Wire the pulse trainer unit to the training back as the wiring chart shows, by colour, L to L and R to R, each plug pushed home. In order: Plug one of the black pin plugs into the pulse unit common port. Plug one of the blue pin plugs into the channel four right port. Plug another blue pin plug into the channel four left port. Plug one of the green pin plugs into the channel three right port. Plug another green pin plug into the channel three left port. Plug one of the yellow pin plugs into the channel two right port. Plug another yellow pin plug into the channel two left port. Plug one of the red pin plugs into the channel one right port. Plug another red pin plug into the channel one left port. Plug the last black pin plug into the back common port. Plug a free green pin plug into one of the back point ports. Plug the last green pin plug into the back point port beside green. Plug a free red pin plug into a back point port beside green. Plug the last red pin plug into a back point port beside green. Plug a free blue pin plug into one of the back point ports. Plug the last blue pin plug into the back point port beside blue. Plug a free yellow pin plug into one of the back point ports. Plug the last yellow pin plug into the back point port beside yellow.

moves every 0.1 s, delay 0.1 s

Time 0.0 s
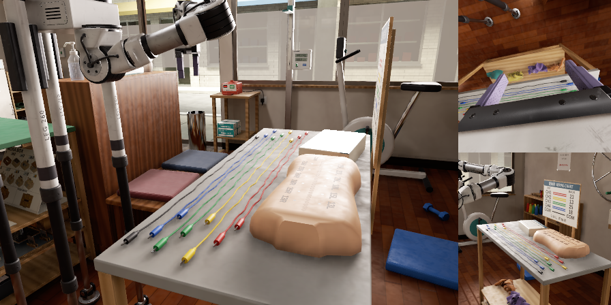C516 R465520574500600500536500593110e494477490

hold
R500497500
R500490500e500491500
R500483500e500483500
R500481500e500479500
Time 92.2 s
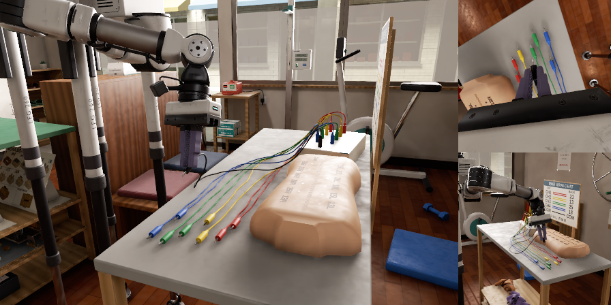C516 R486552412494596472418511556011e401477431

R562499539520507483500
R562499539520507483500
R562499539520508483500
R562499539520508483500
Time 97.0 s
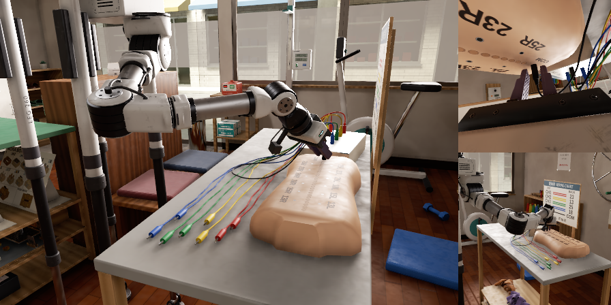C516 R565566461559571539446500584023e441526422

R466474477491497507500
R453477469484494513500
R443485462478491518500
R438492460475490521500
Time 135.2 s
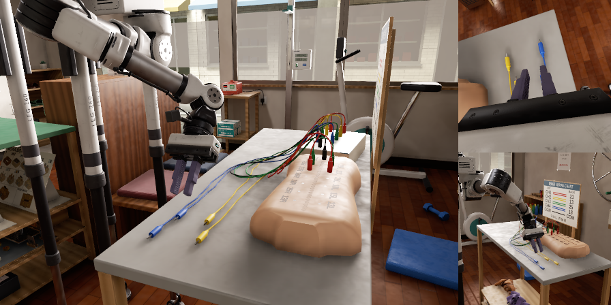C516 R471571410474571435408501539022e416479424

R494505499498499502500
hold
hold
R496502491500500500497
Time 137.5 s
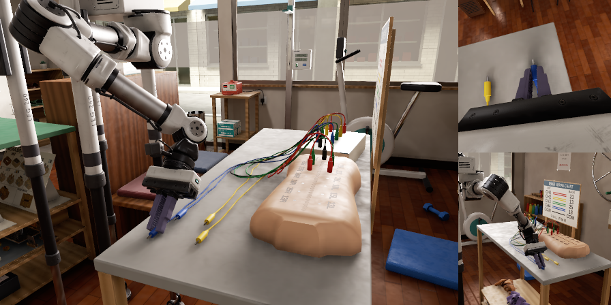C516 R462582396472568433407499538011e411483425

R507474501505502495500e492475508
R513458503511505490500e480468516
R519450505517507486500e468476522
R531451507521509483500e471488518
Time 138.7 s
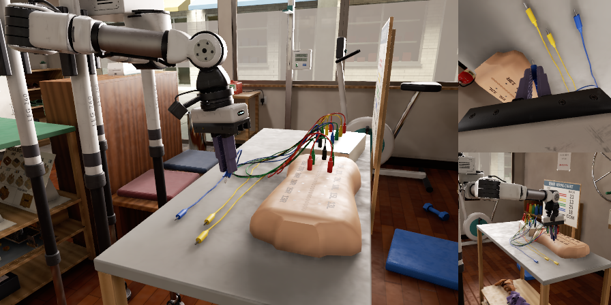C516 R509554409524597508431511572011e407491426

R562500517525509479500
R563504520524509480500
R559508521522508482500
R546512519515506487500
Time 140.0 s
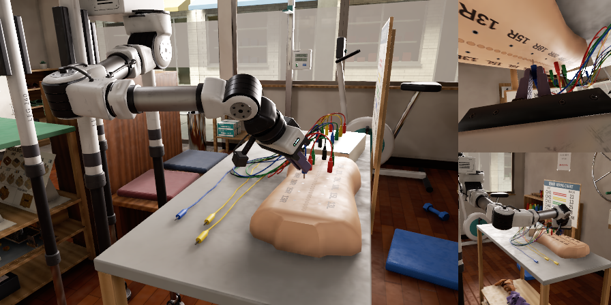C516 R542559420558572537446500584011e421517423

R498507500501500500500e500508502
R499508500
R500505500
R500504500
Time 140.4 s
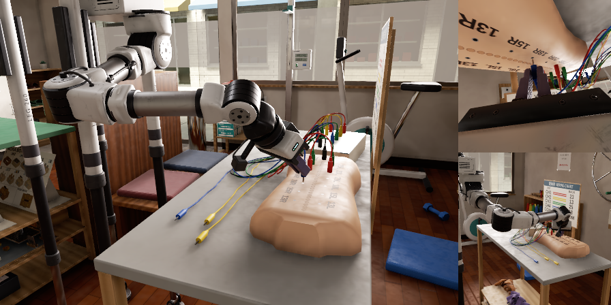C516 R541562420558572538446499584011e421519424

R500505500
R500508500
R500511500
R500514500
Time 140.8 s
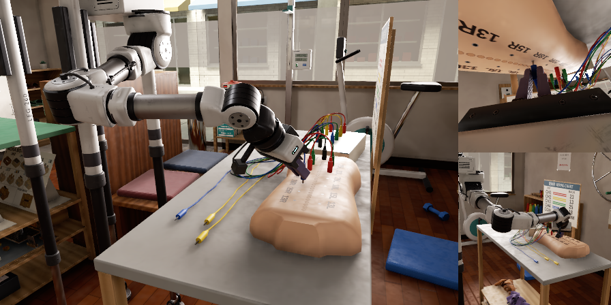C516 R541564420558572538446500584011e421520424

R500513500
R500512500
R501508500
R501503500
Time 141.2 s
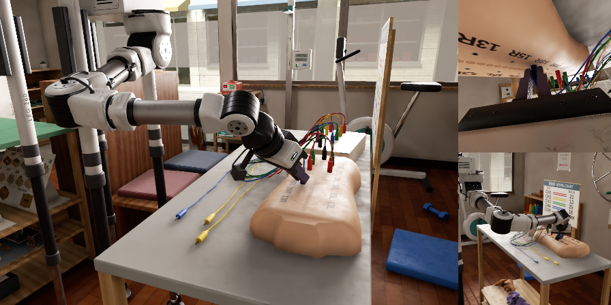C516 R541566420559571538446500584011e420522425

R501500500
R500499500
hold
hold
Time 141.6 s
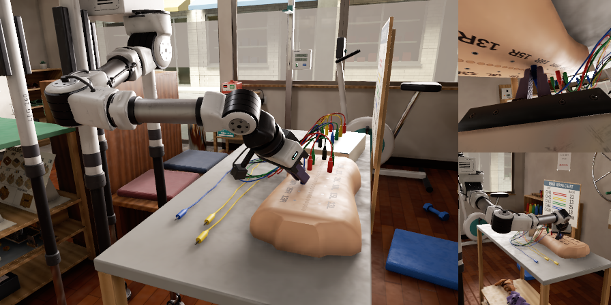C516 R541566420558572538446500584011e421521424

hold
R500499500500500500512
hold
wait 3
R500500500
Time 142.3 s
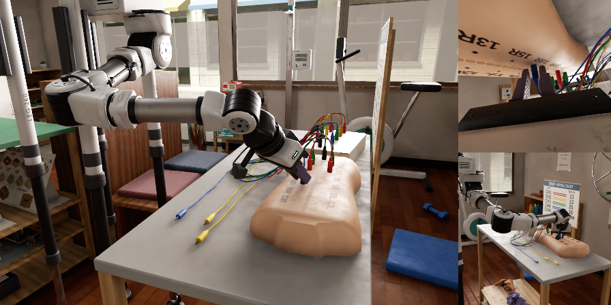C516 R541565420558572538446500584023e421520424

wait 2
R493491495499500501500
R484482491497499502500
R471476490490496508500
R462478494483493514500
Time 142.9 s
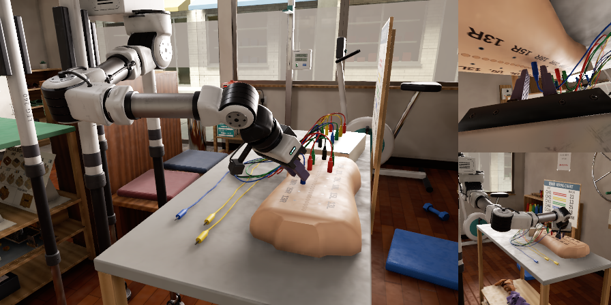C516 R537561418556574536445501584023e417514424

R457483498477491519500e487444497
R456490503476490520500
R457496506475490520500
R458499508476490520500
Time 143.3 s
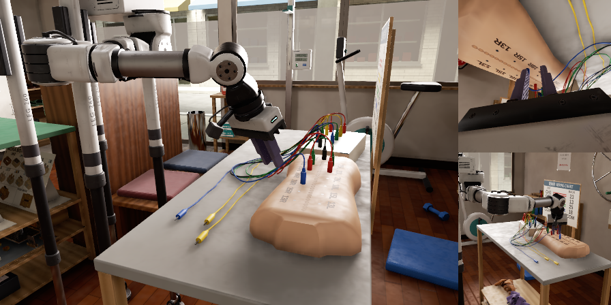C516 R520554418532594515434510574023e412492424

R459502509476490521500
R460504509476491521500
R461508509475491520500
R462512509475490520500
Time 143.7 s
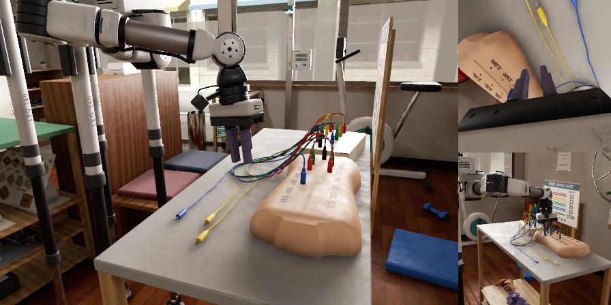C516 R504555421504599484422513561023e415474425

R462518508476490521500e526490495
R463522508476490521500e529508489
R465527509477491520500e537517486
R468529508478491518500
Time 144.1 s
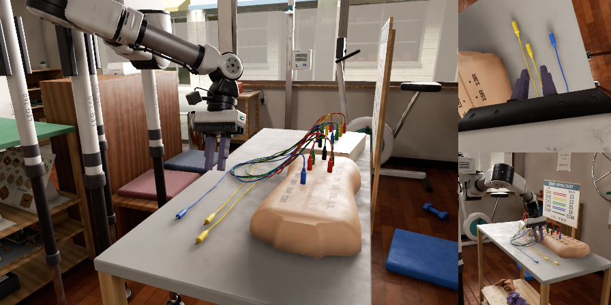C516 R489563424482586451411507546023e426474422

R474527507483493514500
R481522505488496510500
R489513503494498505500
hold
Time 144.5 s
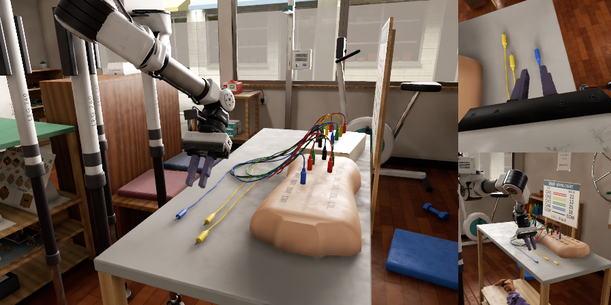C516 R479572427473569432407501537023e439481419

hold
hold
hold
R496503491500501501497
R492505481
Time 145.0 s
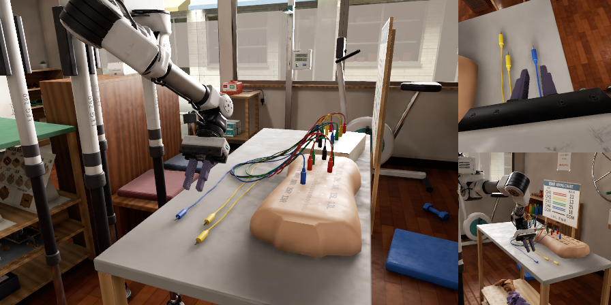C516 R479573427473568432407500537023e438481419

R488509472500502500500e479497503
R488511471e470508503
R491515478501501500500e475514501
R495516487
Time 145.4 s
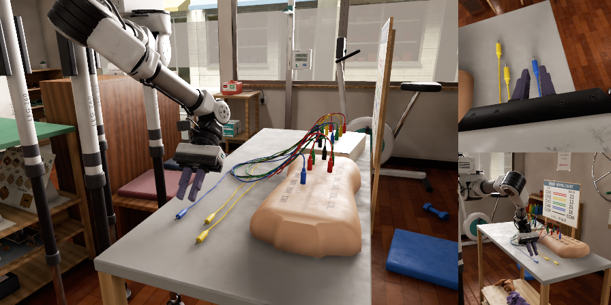C516 R474577416471568433408500539020e428483420

R498514494500500500500
R499510498
R500506500
hold
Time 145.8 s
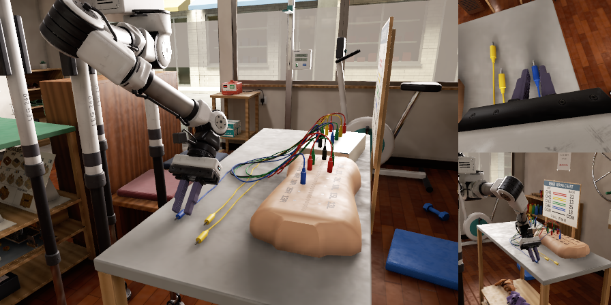C516 R473582414471568433408499539019e428486420

hold
R500501500500500500481
hold
hold
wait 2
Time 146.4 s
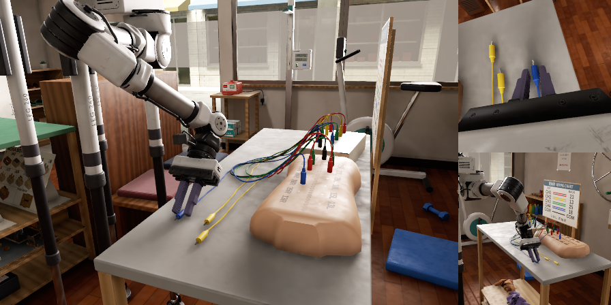C516 R473582414471568433408500539011e429486420

hold
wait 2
R503489500503501498500
R507475500506502495500
R513458500512504490500
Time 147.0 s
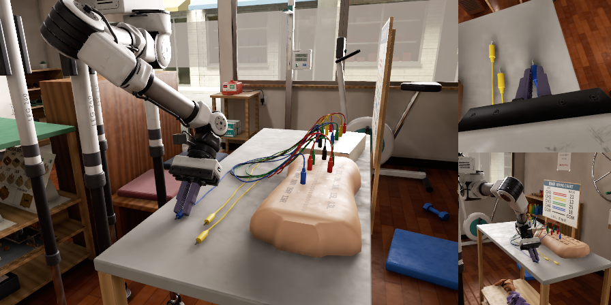C516 R474579414471570435408500540011e426482421

R519450500517507486500e451477518
R531451498521508482500e454493517
R542460497523509480500e470506510
R552473497524509479500
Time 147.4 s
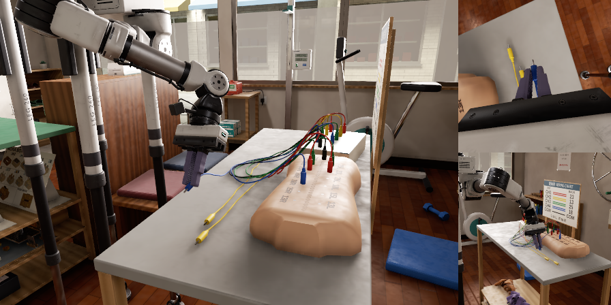C516 R483561414483588456413508549011e410477426

R556484498525509479500
R557492498525509479500
R558496497525510479500
R558499497525510479500
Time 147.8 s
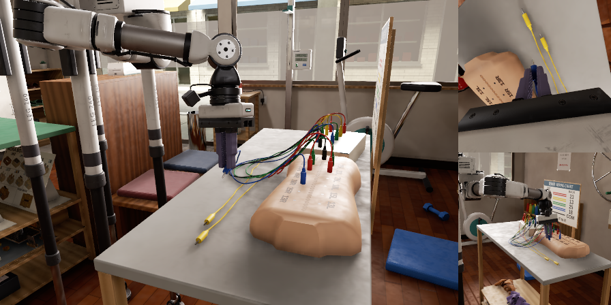C516 R508554413510599493425512565011e413488424

R559499498525510479500
R560500499524510479500
R562501500524510479500
R564505503523509480500
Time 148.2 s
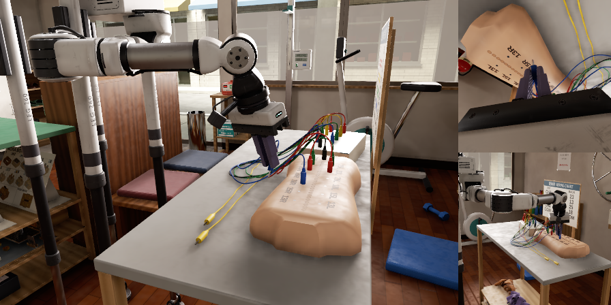C516 R528554412535592519436508576011e422505421

R562509506522508481500e532550502
R548513510516506486500e526541504
R531514512509504492500e517528504
R516509509503502497500
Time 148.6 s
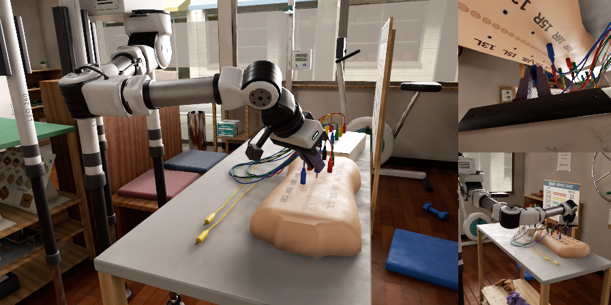C516 R550557415556574537445500583011e432520422

R506504504501501499500
hold
hold
hold
